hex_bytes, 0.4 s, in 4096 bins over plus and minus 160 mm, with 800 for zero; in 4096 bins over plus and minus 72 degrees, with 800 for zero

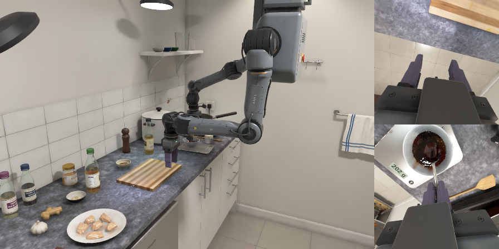R 63 568 1905, 10 99 10, -70 0 71, 9. L -67 553 1272, -1 100 0, 35 0 93, 55. Base. Camera 708, 0 28 96, 100 -1 0

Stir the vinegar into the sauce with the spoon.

6E86CC82C800800800FFF800800800800800800695800800800
